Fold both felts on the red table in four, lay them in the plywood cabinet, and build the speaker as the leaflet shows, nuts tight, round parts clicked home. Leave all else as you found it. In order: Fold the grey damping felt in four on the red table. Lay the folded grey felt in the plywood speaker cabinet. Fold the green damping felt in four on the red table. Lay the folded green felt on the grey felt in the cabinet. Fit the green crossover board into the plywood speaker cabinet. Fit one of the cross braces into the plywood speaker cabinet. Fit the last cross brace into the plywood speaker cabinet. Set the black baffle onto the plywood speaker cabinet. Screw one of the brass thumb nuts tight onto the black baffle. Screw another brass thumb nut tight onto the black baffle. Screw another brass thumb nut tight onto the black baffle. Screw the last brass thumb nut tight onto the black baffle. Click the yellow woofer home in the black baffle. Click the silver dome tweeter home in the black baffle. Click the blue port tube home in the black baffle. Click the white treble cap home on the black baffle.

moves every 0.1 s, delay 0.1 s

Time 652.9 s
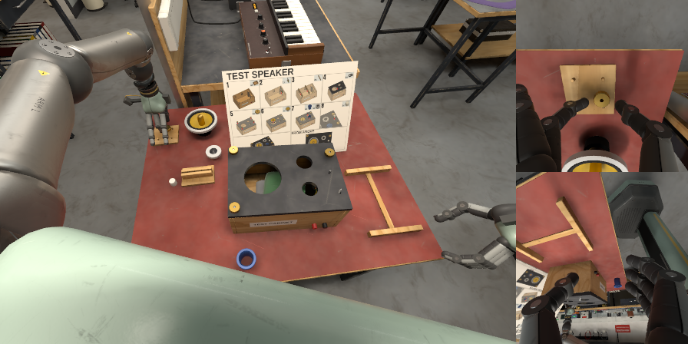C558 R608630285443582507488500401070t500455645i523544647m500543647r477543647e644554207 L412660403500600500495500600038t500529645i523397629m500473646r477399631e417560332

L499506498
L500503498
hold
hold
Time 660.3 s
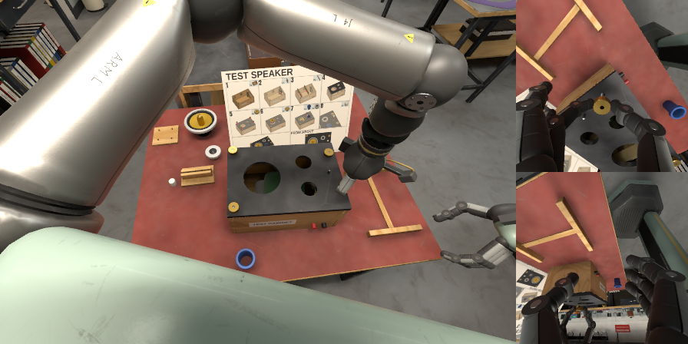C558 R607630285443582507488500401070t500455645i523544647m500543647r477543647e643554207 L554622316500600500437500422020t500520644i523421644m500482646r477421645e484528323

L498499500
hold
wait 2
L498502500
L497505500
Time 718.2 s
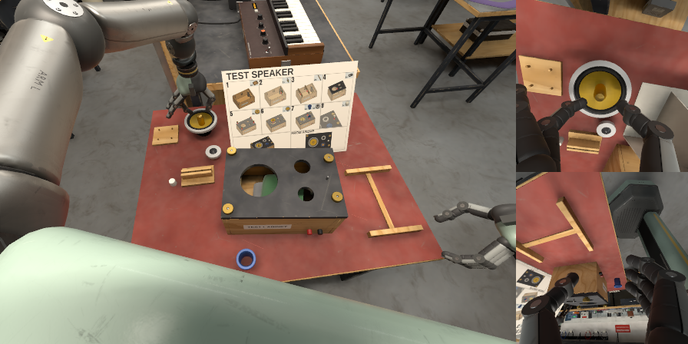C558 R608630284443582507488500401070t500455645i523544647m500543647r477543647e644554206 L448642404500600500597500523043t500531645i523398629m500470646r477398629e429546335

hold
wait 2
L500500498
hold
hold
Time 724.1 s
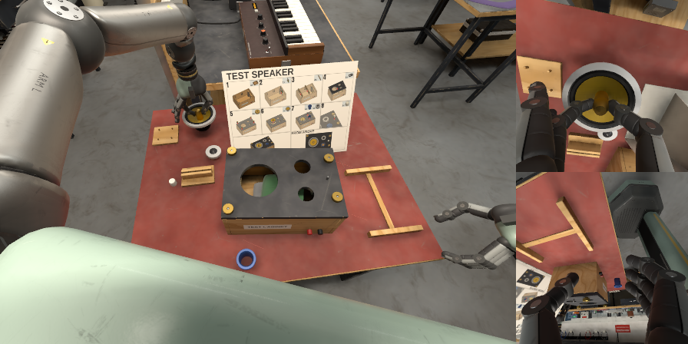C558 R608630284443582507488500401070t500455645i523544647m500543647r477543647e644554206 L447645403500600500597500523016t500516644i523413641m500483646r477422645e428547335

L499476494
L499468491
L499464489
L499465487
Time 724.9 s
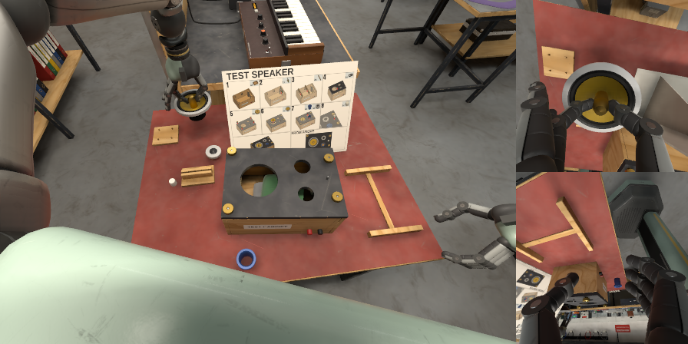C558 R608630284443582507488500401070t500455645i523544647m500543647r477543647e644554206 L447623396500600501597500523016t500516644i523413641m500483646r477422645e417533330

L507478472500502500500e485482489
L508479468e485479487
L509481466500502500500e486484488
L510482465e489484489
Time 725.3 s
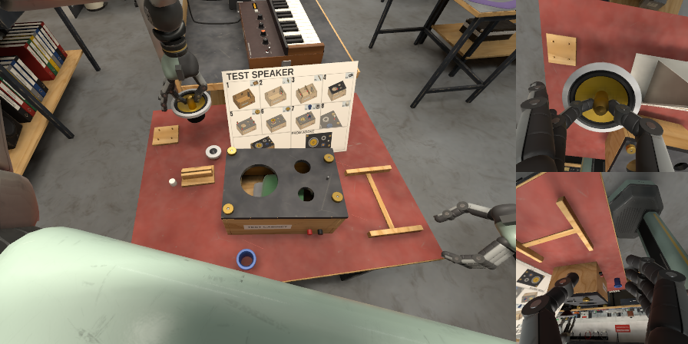C558 R608630284443582507488500401070t500455645i523544647m500543647r477543647e644554206 L450615385500600501598500520016t500516644i523413641m500483646r477422645e410525325

L511485466499501500500e492484489
L512487466499502499500e493488491
L513490467
L514492469500502500500
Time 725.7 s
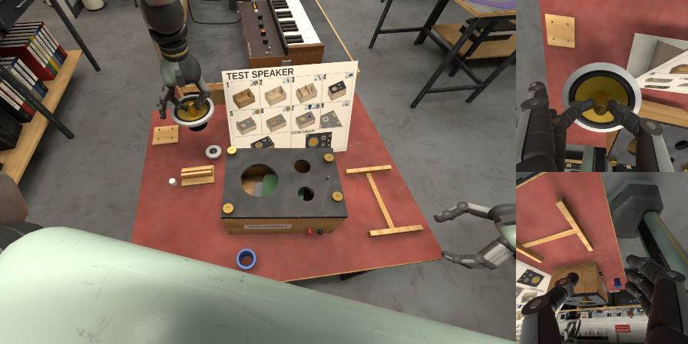C558 R608630285443582507488500401070t500455645i523544647m500543647r477543647e644554207 L455609370500600500598500517016t500516644i523413641m500483646r477422645e404519320

L514496472
L516497474499502500500e505491498
L518498475499502499500e509487498
L522498475500502499500e511490501
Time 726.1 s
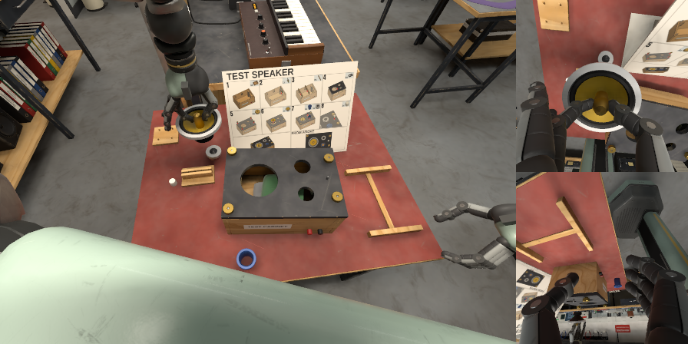C558 R608630285443582507488500401070t500455645i523544647m500543647r477543647e644554207 L462608358499600500599500515016t500516644i523413641m500483646r477422645e403517319

L524498475500502500500e513494505
L525498476500503500500e517497507
L527498477e518496507
L529498478500502499500e521495507
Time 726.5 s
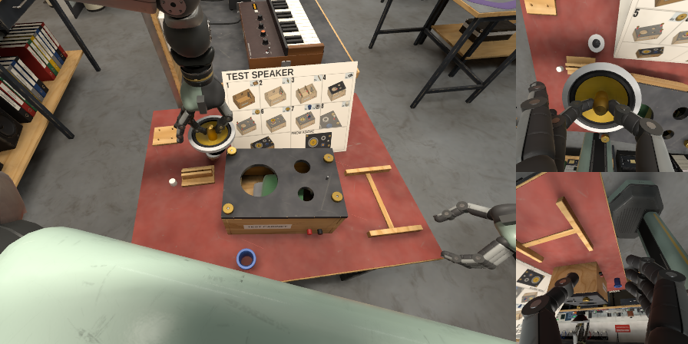C558 R608630285443582507488500401070t500455645i523544647m500543647r477543647e644554207 L473608347499600500599500511016t500516644i523413641m500483646r477422645e408514320

L529498478500502499500e523495507
L528498478499502500500
L527498479499503500500
L526497479
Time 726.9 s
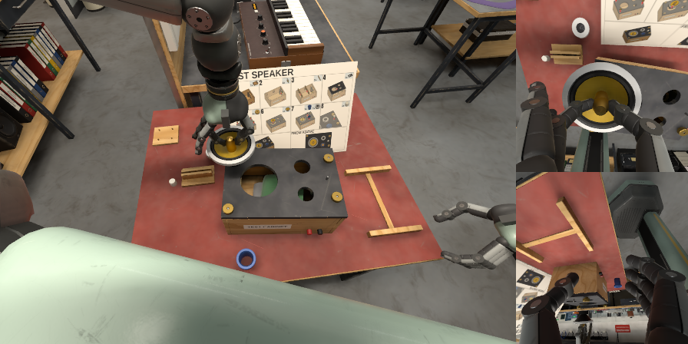C558 R608630285443582507488500401070t500455645i523544647m500543647r477543647e644554207 L486608338499600500600501509016t500516644i523413641m500483646r477422645e418512323

L525500479500502499500
L524505480
L520508483
L515508487
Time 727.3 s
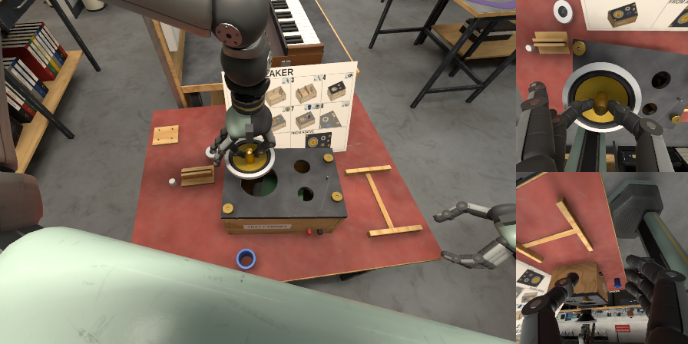C558 R607630285443582507488500401070t500455645i523544647m500543647r477543647e644554207 L497609329500600500600500505016t500516644i523413641m500483646r477422645e428512326

L509505491
hold
hold
L498498499
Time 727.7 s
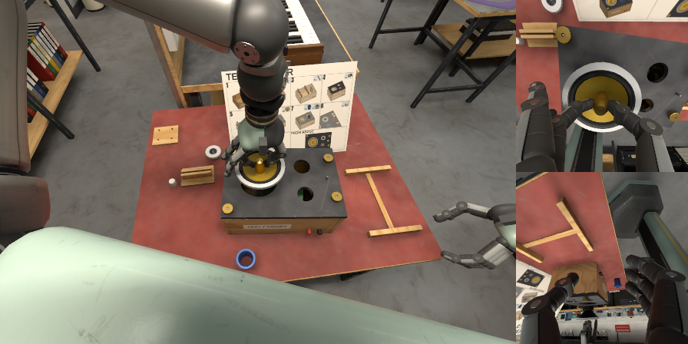C558 R607631285443582507488500401070t500455645i523544647m500543647r477543647e643554207 L502612325500600500600500506016t500516644i523413641m500483646r477422645e433513327

hold
hold
hold
L499498500
hold
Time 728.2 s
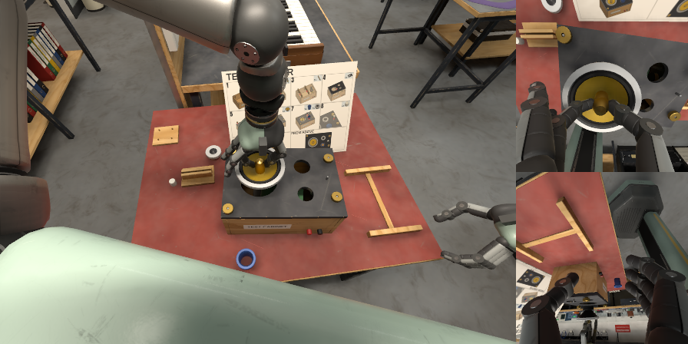C558 R607630285443582507488500401070t500455645i523544647m500543647r477543647e643554207 L502613326500600500600500506016t500516644i523413641m500483646r477422645e433513327

L499498499
hold
L499498499
L499499499e502498499
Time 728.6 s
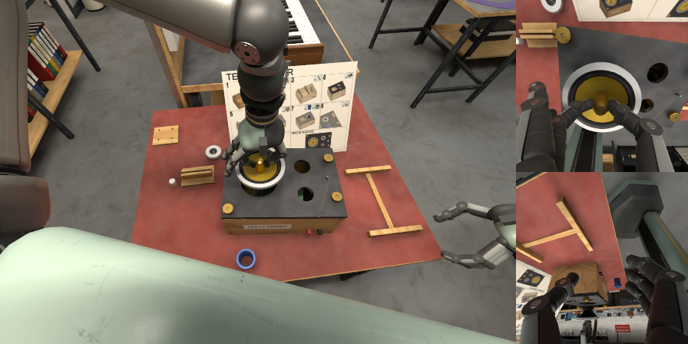C558 R607630285443582507488500401070t500455645i523544647m500543647r477543647e643554207 L502613326500600500600500506016t500516644i523413641m500483646r477422645e433513327

L499503499e503500500
L499507499e504504502
L499511499e504507504
L499514499e505510505
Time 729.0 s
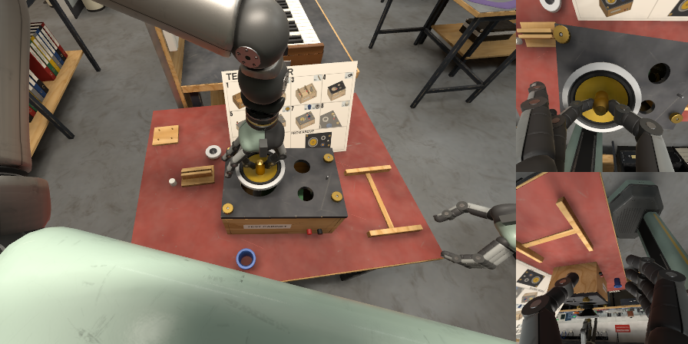C558 R607630285443582507488500401070t500455645i523544647m500543647r477543647e643554207 L502615326500600500600500505016t500516644i523413641m500483646r477422645e434514328

L498515499e504511505
L498514499e505509504
L499511499e505507503
L499508499e504505502
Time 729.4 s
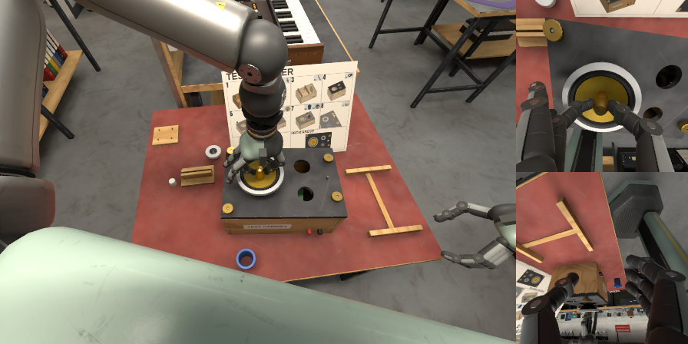C558 R607630285443582507488500401070t500455645i523544647m500543647r477543647e643554207 L502622326500600500600500506016t500516644i523413641m500483646r477422645e436518330

L499507499
L499505499
L499503499
L498502499
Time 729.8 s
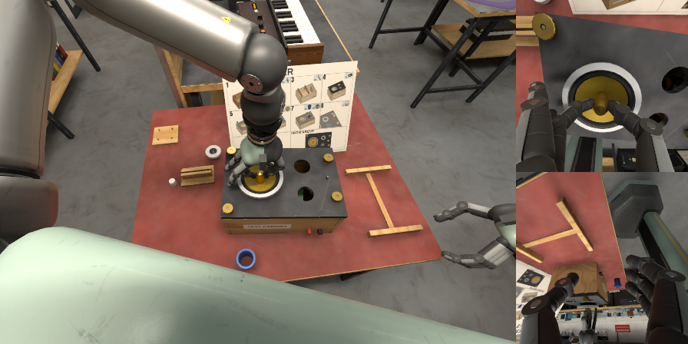C558 R607630285443582507488500401070t500455645i523544647m500543647r477543647e643554207 L502626326500600500600500506016t500516644i523413641m500483646r477422645e437520331

hold
hold
L499498499
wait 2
L499499499
L499501499
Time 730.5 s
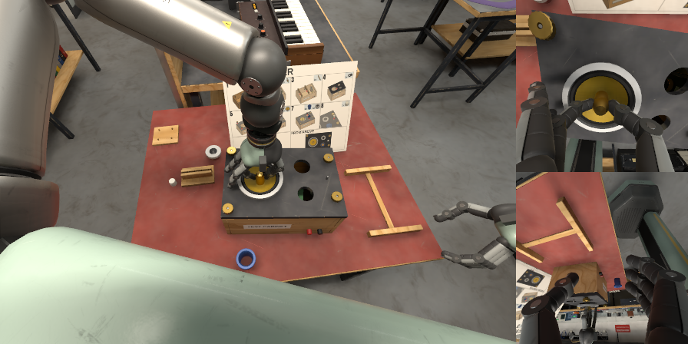C558 R607630285443582507488500401070t500455645i523544647m500543647r477543647e643554207 L502627326500600500600500506016t500516644i523413641m500483646r477422645e437521331

L499501499
L499501498
L499502498
L499502498
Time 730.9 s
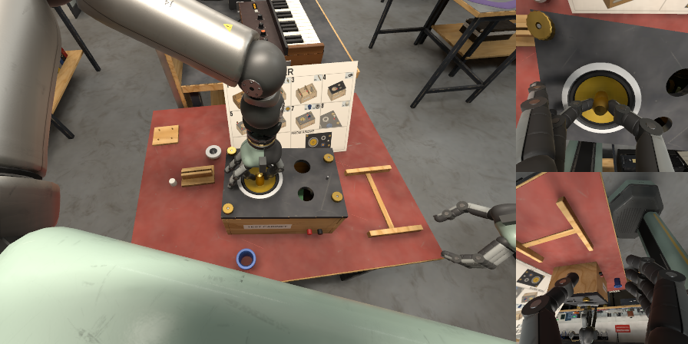C558 R607630285443582507488500401070t500455645i523544647m500543647r477543647e644554207 L502628326500600500600500506016t500516643i523413641m500482646r477422645e437522331

hold
hold
hold
L499503498
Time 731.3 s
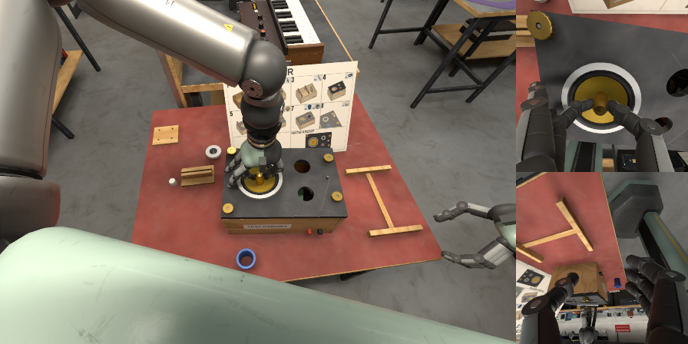C558 R608630285443582507488500401070t500455645i523544647m500543647r477543647e644554207 L502628326500600500600500506015t500515643i523413641m500482646r477422645e437522331

hold
L499504499
hold
L499504498
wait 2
L499505498
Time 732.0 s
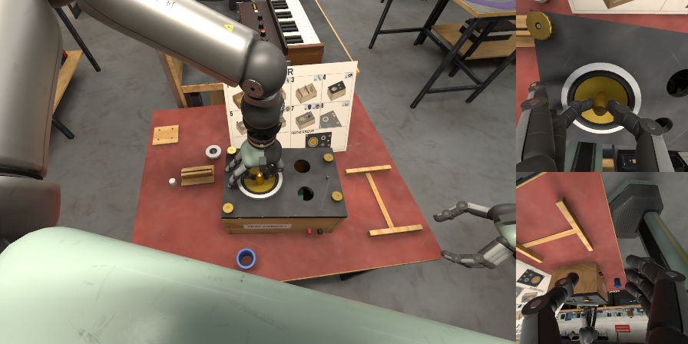C558 R608630285443582507488500401070t500455645i523544647m500543647r477543647e644554207 L502629326500600500600500506015t500515643i523413641m500482646r477422645e438522332

hold
L499506498t500464477
L499507498
Lt500464476
hold
hold
L499507498
L499508498
L499509498
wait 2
L499510498
L499511498
hold
L498512498
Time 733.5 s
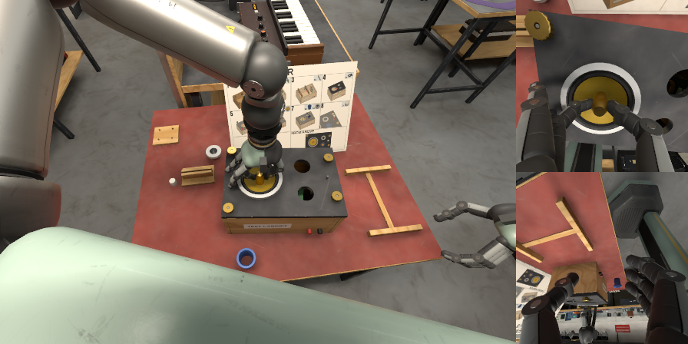C558 R608630285443582507488500401070t500455645i523544647m500543647r477543647e644554208 L503629327500600500600500506015t500514642i523413641m500481646r477422645e438522332

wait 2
L498508498
L498505499
L498502499
L499499498
L499497498
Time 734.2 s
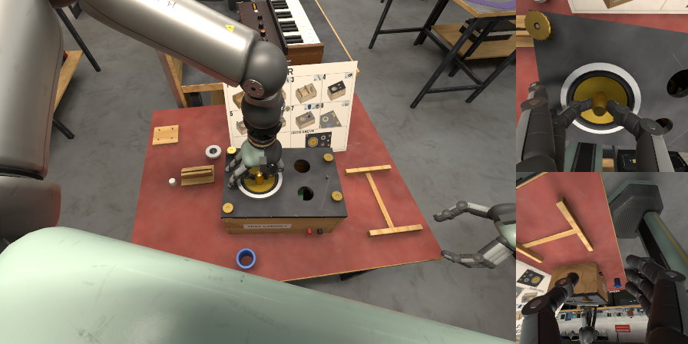C558 R607630285443582507488500401070t500455645i523544647m500543647r477543647e644554208 L502629327499600500600501506015t500515642i523413641m500481646r477422645e438522332

L499496499
L499495499
hold
hold
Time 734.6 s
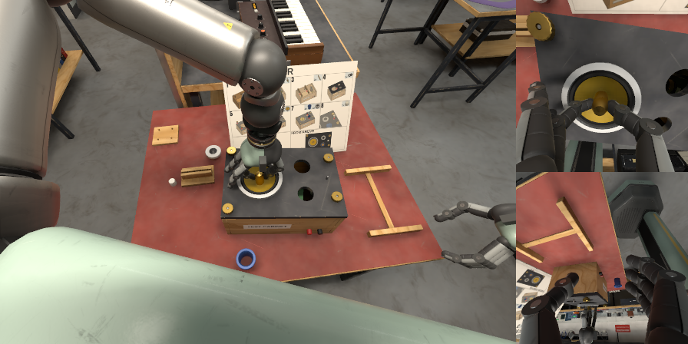C558 R607630285443582507488500401070t500455645i523544647m500543647r477543647e643554207 L502628326500600500600500506015t500515643i523413641m500482646r477422645e437522331

L499497499
hold
hold
L497498500
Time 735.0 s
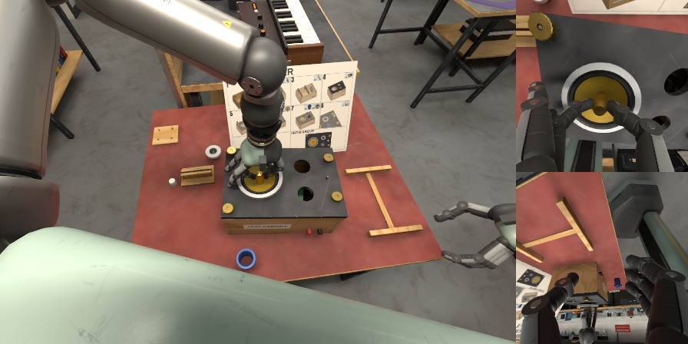C558 R607630285443582507488500401070t500455645i523544647m500543647r477543647e643554207 L502627326500600500600500506015t500515643i523413641m500482646r477422645e437521331

hold
L497499500
L498501499
L499502499
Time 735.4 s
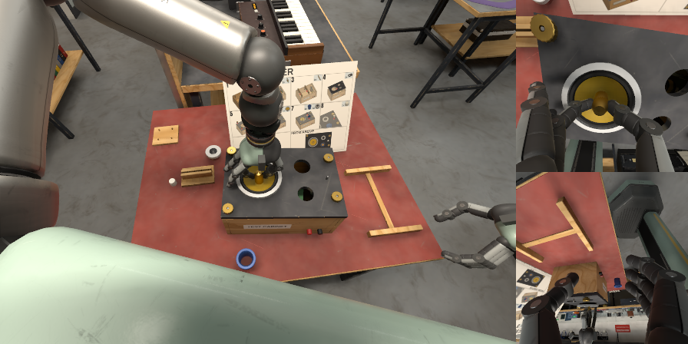C558 R607630285443582507488500401070t500455645i523544647m500543647r477543647e643554207 L502627326500600500600500506015t500515643i523413641m500482646r477422645e436522331

L499501499
L499501499
L498502499
hold
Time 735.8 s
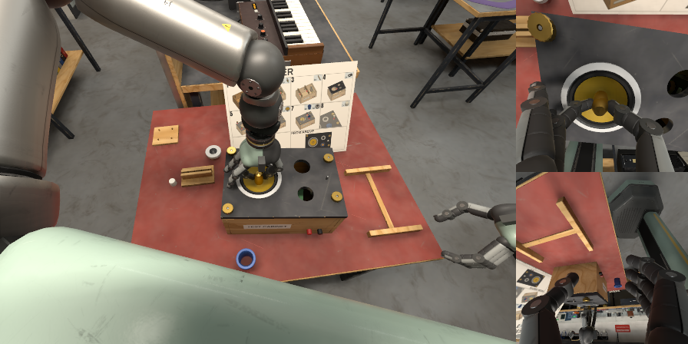C558 R607630285443582507488500401070t500455645i523544647m500543647r477543647e643554207 L502629327500600500600500506015t500515643i523413641m500482646r477422645e437522331

hold
Lt500463475m500555454
hold
L499500498
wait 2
L498501498
L498502498
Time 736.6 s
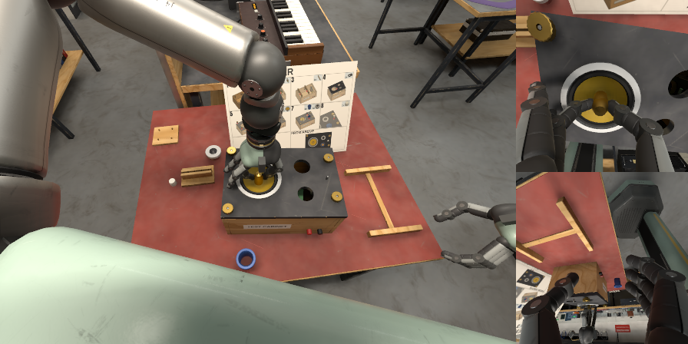C558 R607630285443582507488500401070t500455645i523544647m500543647r477543647e643554207 L502629326499600500600501506015t500515643i523413641m500482646r477422645e437522332

L498503498
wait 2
L498504498
L498505499
L498506499
L498508499
L498509499
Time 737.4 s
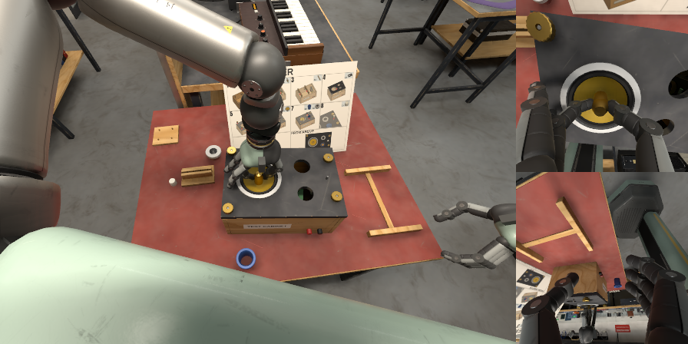C558 R607630285443582507488500401070t500455645i523544647m500543647r477543647e643554208 L502629327499600500600501506015t500515643i523413641m500482645r477422645e437523332

hold
L498509498
hold
hold
